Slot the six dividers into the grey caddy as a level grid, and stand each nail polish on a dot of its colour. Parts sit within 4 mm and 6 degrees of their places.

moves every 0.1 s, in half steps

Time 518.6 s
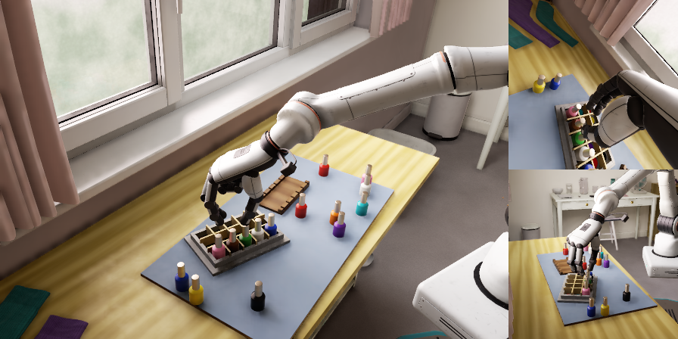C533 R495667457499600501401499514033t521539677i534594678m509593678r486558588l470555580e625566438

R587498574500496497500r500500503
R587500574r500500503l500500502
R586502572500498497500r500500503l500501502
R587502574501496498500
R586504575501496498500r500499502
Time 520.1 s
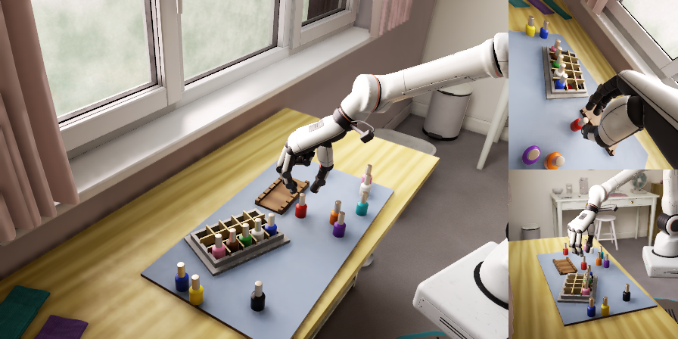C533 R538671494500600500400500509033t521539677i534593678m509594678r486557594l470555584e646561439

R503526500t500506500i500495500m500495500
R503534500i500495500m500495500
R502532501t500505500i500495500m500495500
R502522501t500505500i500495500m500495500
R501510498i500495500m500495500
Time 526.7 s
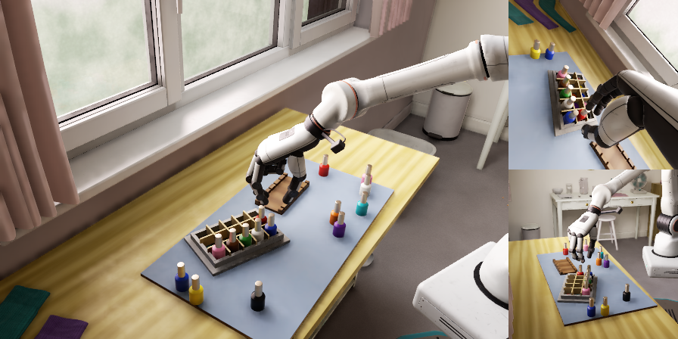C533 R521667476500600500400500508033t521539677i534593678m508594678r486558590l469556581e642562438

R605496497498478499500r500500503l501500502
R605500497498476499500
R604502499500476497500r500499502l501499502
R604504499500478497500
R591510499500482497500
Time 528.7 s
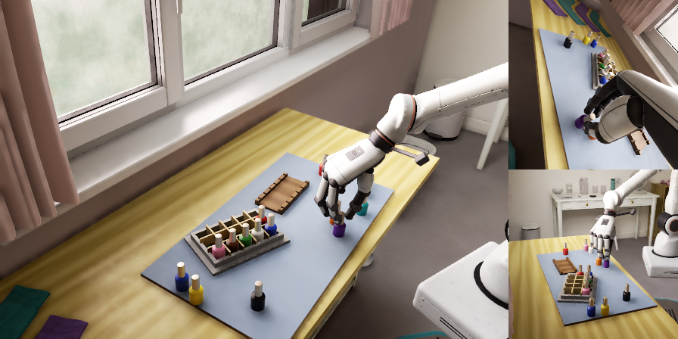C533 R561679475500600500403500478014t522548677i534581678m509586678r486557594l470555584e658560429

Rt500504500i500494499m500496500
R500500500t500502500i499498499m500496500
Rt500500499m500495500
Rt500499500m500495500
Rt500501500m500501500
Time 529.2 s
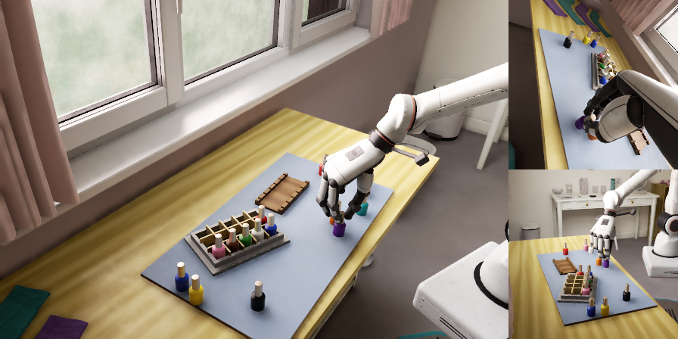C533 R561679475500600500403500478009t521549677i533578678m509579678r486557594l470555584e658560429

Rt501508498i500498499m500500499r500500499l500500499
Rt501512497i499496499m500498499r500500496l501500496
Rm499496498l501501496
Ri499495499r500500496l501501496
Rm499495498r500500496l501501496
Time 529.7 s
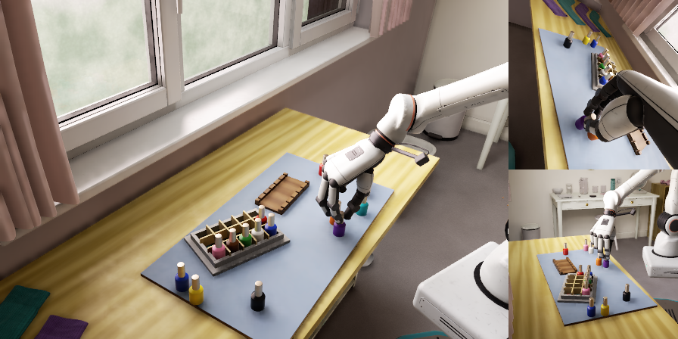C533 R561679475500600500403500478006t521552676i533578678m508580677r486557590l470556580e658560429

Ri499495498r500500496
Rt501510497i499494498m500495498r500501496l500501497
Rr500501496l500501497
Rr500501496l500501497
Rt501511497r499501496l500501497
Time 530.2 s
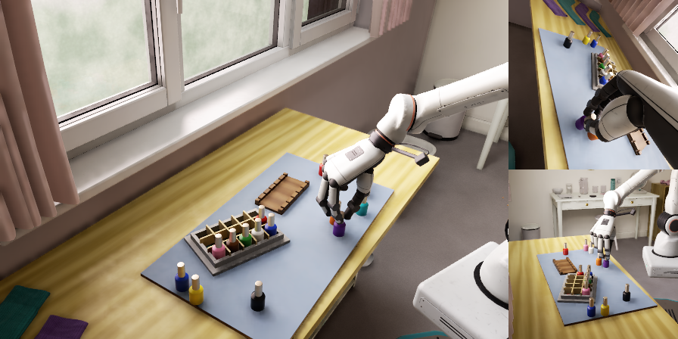C533 R561679475500600500403500478005t521552676i534577678m508579677r486558583l470558575e658560429

R502496501
R502482501r499502498l500501498
R500462500i498494498m500495498l500501499
R496436499500502500500t501512496r500502499
R490418497500502497500t501513496i498493497m500494497r500502499
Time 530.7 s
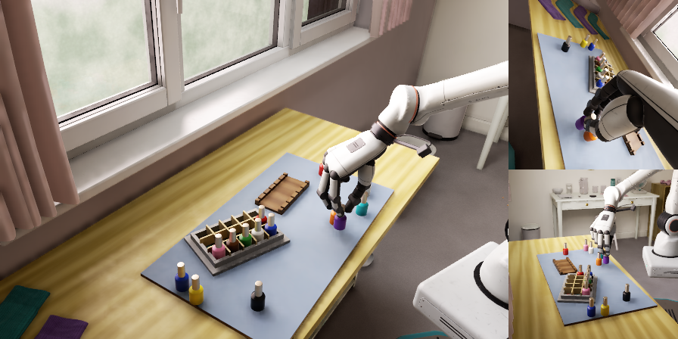C533 R560671476500600501402500478005t521552676i533577678m509579678r486560580l469559572e662561426

R478406499500504497500
R464404498498506496500t501512496
R445414496498510493500
R428426496499514492500
R412446496499518492500
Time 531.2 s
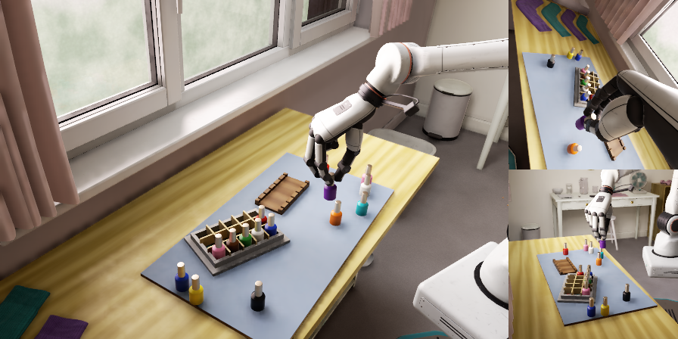C533 R548648475505600500401505486004t521552676i533577678m509579677r486561580l469559572e661561428

R404462495499520492500
R398480495500520490500
R394490495500520490500
R394498495502520491500
R395502493502520491500
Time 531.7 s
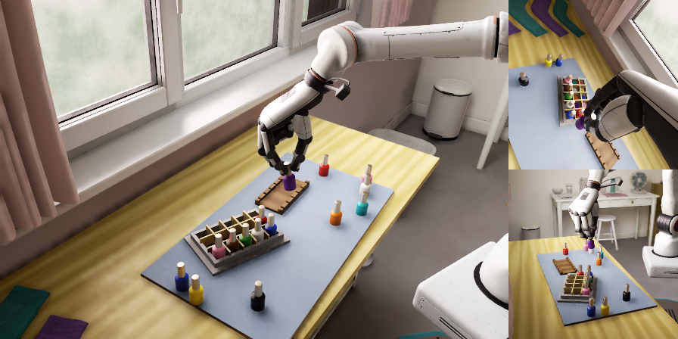C533 R521643473516599497401517505004t521552676i533577678m509579677r486561580l469559572e639562439

R399514494502520494500
R411532495502518494500
R440562497502512497500
R466586499503506500500
R487588500
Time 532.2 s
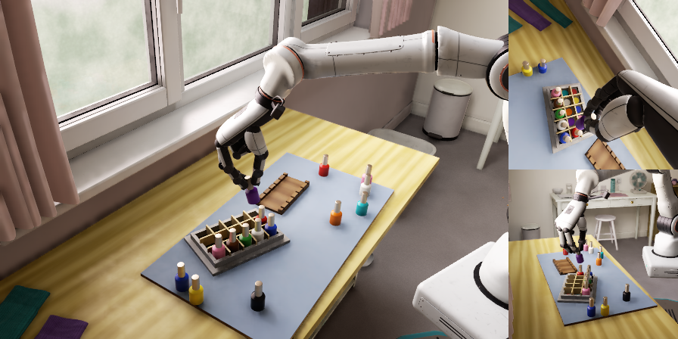C533 R501655472523597497404523518004t521552676i533577678m509579677r486561579l469559572e617569443

R497576500500502503500
R503554500
R506538499
R504516501
hold
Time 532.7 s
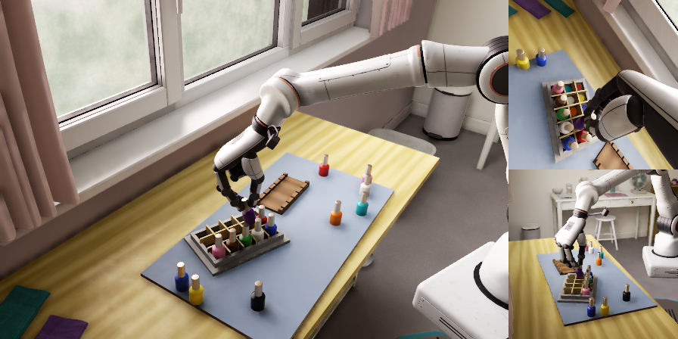C533 R500669472522597496404523519004t521552676i533577678m509579677r486561580l469559572e615571444

hold
hold
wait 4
R504500498
R502504497
R501506498
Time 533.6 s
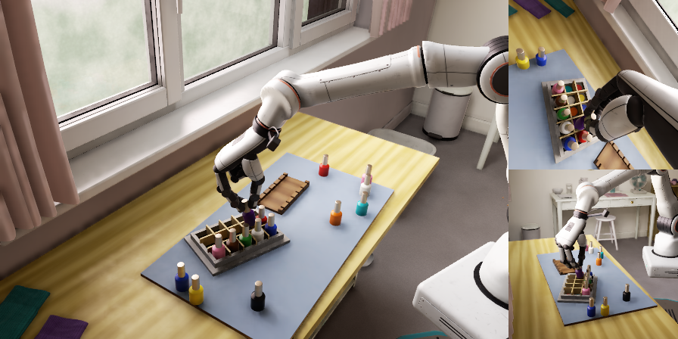C533 R500670472522598497404522519004t521552676i533577678m509579677r486561580l469559572e615571444

R498506499499500502500
R497502500499500504500
R504500501501500508500
R511502498504500515500
R515504496502500517500
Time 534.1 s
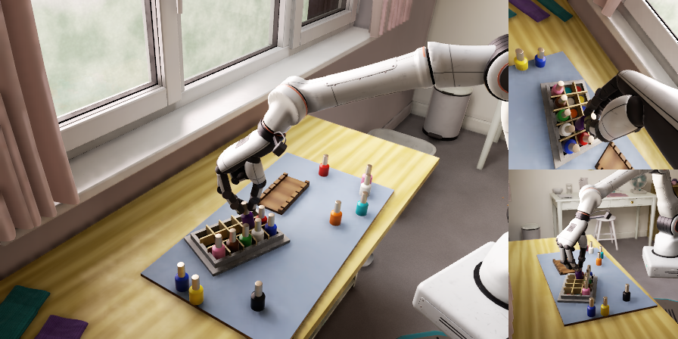C533 R500671471514599497403514519004t521552676i533577678m509579677r486561580l469559572e618569443

R515504496504500515500
R514504498502500514500
R512506497503500512500
R511506498503500510500
R510508497501500506500
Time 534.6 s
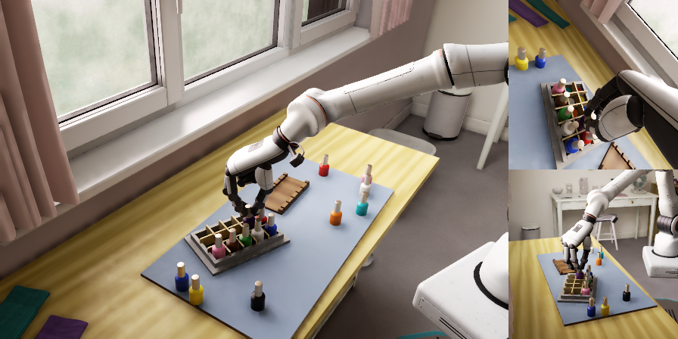C533 R502673471503600500402503519004t521552676i533577678m509579677r486561580l469559572e625566441

R506508499500500503500
R504510501
R503508500500500503500
R503510500
R503508500
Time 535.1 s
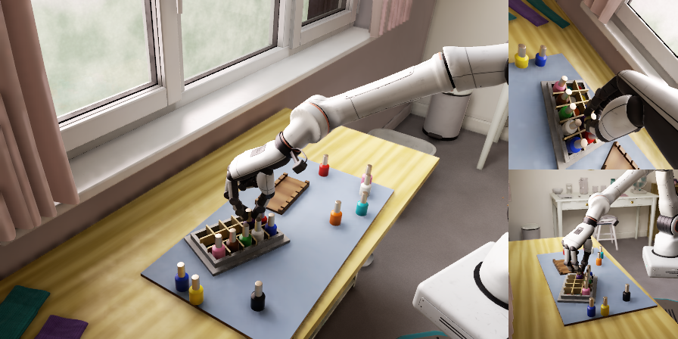C533 R503676471501600500402501519004t521552676i533577678m509579677r486561580l469559572e625566441

hold
hold
hold
R503498500500498500500t500509497i499495498m500496498
R503498500500494500500t500503499i500498499m500499499
R502498501500494500500t500499500i500501500m500501500
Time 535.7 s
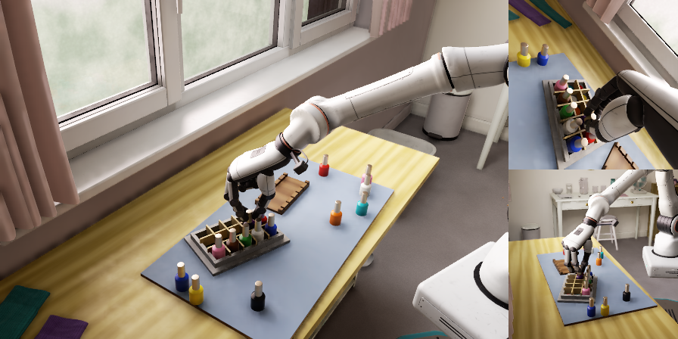C533 R503677471502600500401502517006t521551676i534577678m509580677r486561580l469559572e625566442

R502498501500496500500t500499500i500502500m500501500
R503496500t500498500i499502500m500502500
R503492500499498502500t500498500i500502500m500502500
R503478500t500495500i500507500m500506500r500499502l500499502
R506466502t501490500i500513500m500511500
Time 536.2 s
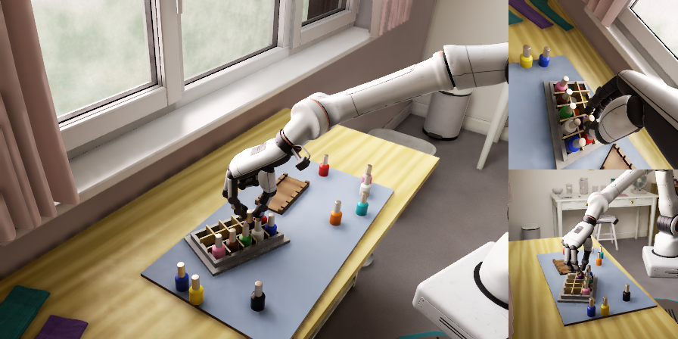C533 R503674471501600500401501515016t521547676i534583678m509585677r486560581l468559573e625566442

R527458508500498500500i500512500r500497508l501497507
R553460513500496500500r500498506l501499504
R577470521500494500500l501498507
R592484525500492500500m500501500r500500503l501499506
R599494528500492500500
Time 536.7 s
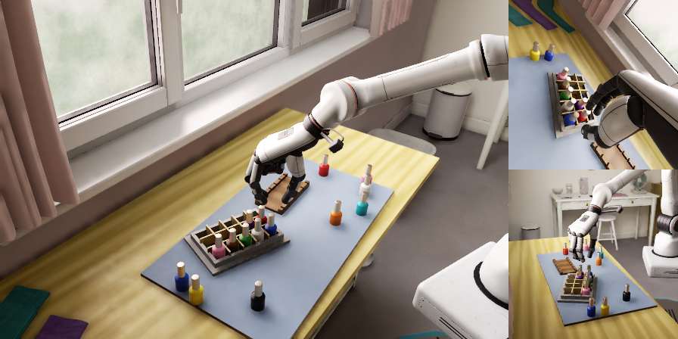C533 R520666476500600500400500510033t522539676i534593678m509593677r486558589l469556583e639562439

R602498527500492500500r500500503
R599500528500492497500r500500503l501500501
R599500528500492497500r500500503
R599504528500492497500r500500503
R598506527500492497500r500499502
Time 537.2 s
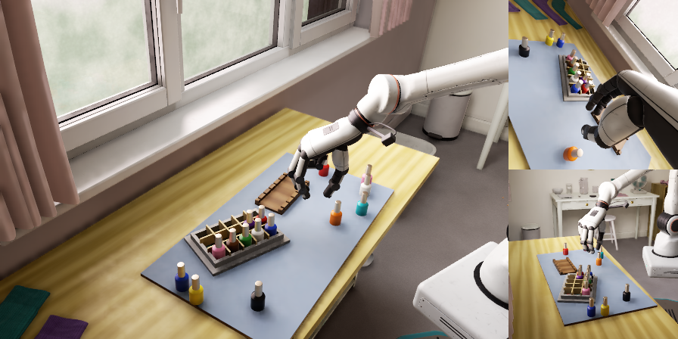C533 R547667483499600500400499503033t521539676i534593678m509594677r486558593l470556584e656560431

R585510524500492497500
R570514520500494497500
R546518512
R527516508500498497500
R512510504
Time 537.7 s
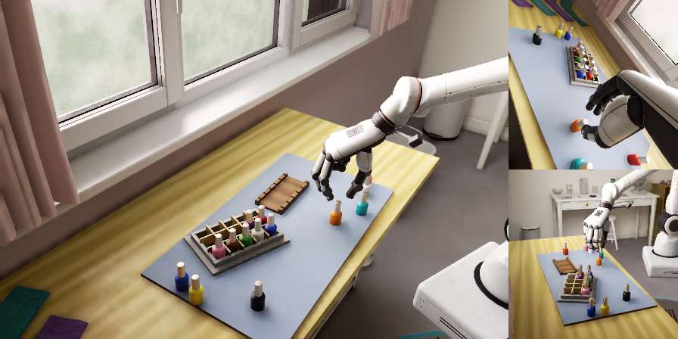C533 R560670487499600500400499499033t521539676i534593678m509594677r486557594l470556584e660561426

hold
R502500501
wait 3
R502500501
hold
R502500501
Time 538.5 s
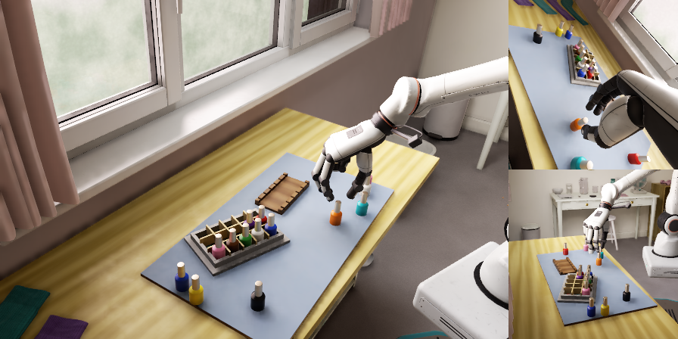C533 R561671487500600500400500499033t521539676i534593678m509594677r486557594l470556584e660561427

hold
hold
R500514500t500504500i500496500m500496500
R500528500
R501534498t500504500i500496500
R501532498t500503500i500496500m500496500
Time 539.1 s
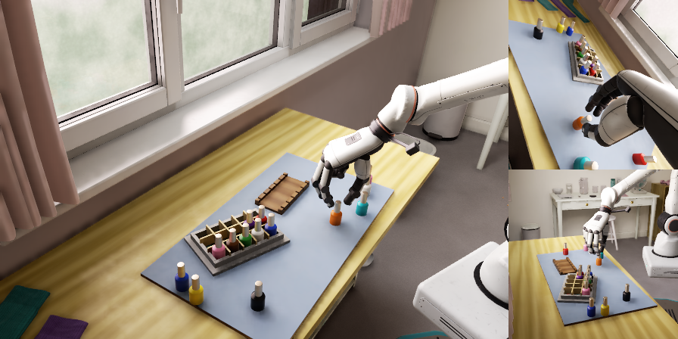C533 R560676487500600500400500499025t522543676i534589678m509590677r486557594l470556584e658560429

R501522498t500503500i500496500
R502510501500500500500t500503500i500496500m500496500
Rt500503500i500496500m500496500
Rt499503500i500496500m500496500
Rt499503500i500496500m500496500
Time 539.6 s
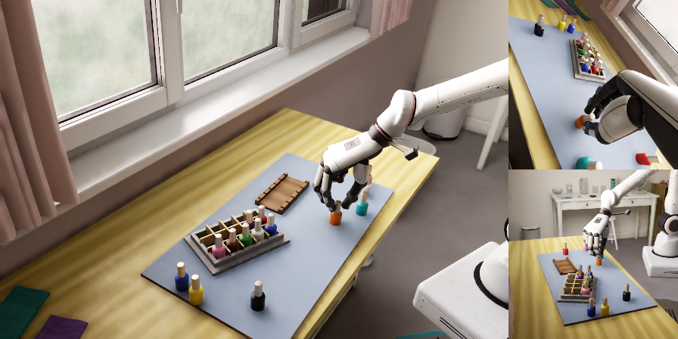C533 R561679487500600500400500499013t521548676i534582678m509583677r486557594l470556584e656560430

Rt500504500i500496500m500496500
Rt500504500i500496500m500496500
Rt500501500i500495500m500496500
Rt500499500i500501500m500496500
Rm500496501
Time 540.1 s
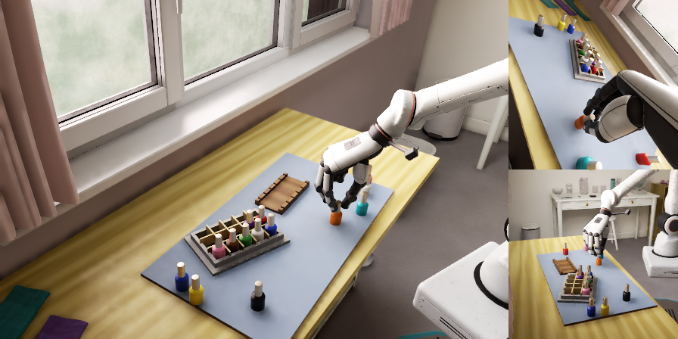C533 R560679487500600500400500499008t521549677i534580678m509577678r486557594l470556584e656560430

Rt500501500i499499500m500501500
Rt501507499i499495499m500499499r500500499
Rt501508498i499494499r500500496l500500496
Rt501508497m500497498l501500496
Rt501509497i499494498m500497498r500500496l501501496
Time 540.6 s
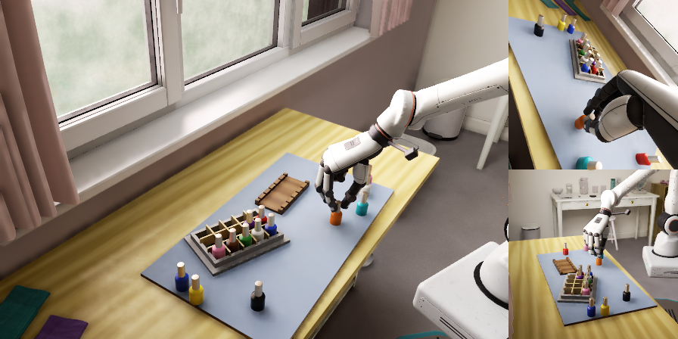C533 R560679487500600500400500499006t521551676i534579679m509577677r486557590l470556581e656560430

Rm500497498r500500496l501501496
Rt501509498i499493498r500500496
Rr500501496l500501497
Rr500501496l500501497
R500498500
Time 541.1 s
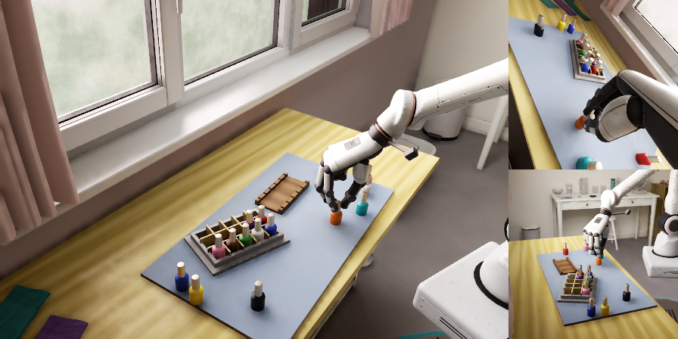C533 R560679487500600500400500499005t521551676i535578679m509576677r486557584l470558575e656560430

R500482500r499501496l500501497
R500462500
R500436500t502510497i498493497r499502498l500501498
R498414499t502509497r500502499l500501499
R492402497500500497500t502511497m499497499r500502499
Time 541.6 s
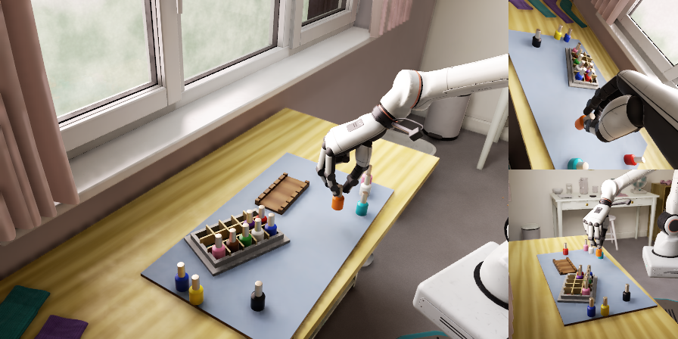C533 R560663487500600500400500499004t521552676i534579678m509576676r486559580l469559573e661561426

R478408493t502512496i498492497r500502499
R445442483499504494500i498491497m500496499
R414480475497508490500t502512496
R397500470498510489500i497490497
R395500470499510492500
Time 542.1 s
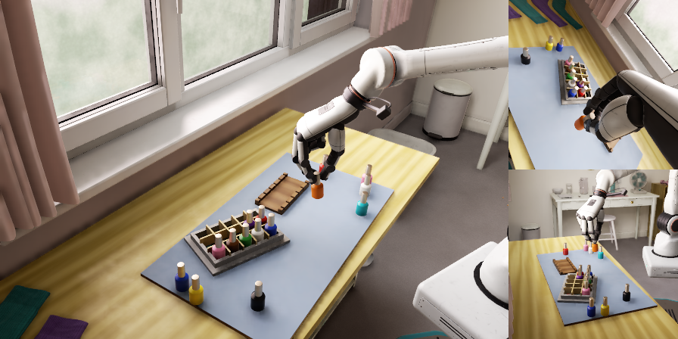C533 R540653481508600499400508505003t521552676i534579679m509575677r486561580l469559572e656560431

R396498469499508494500
R394500467498508493500
R394500467500510493500
R396500469500510493500
R397498470499508494500
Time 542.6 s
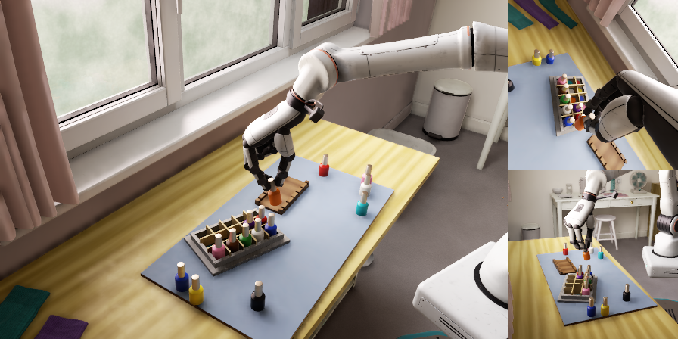C533 R512654473517598497402518513003t521552676i534579679m509575677r486561580l469559572e633563440

R397502470499508494500
R406512471499508494500
R419528474501506496500
R451550485501504498500
R482564494
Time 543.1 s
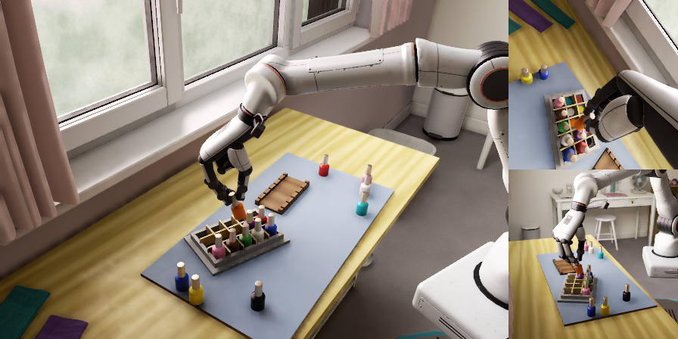C533 R492662467523597496405524519003t521552676i534579679m509575677r486561580l469559572e610573443

R500554500
R503536500
R503516500t503512497i497489496m500498499
Rt503510498i498490496m500499500
Rt503509498i498491496
